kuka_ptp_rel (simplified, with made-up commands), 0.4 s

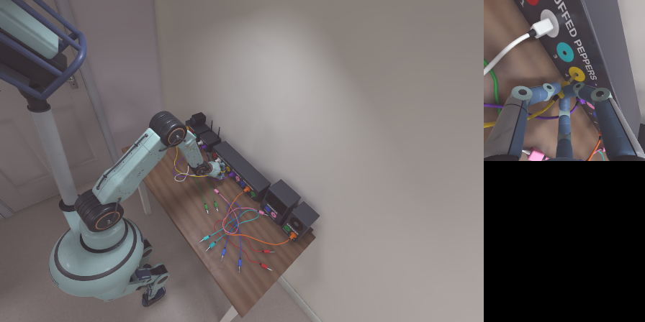R joints -5 39 114 9 -28 55, 604 36 859, 74 0 -68, 33 -87 37, 8, tips 0 -14 145, 6 3 142, -12 7 145. Torso joints 269. Base. Camera -31 -554 1889, 56 41 -72, 72 -67 18

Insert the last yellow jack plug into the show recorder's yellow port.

PTP_REL {A1 0.23, A2 1.56, A3 -4.16, A4 0.38, A5 2.64, A6 -0.65}
GRIP(0.0)
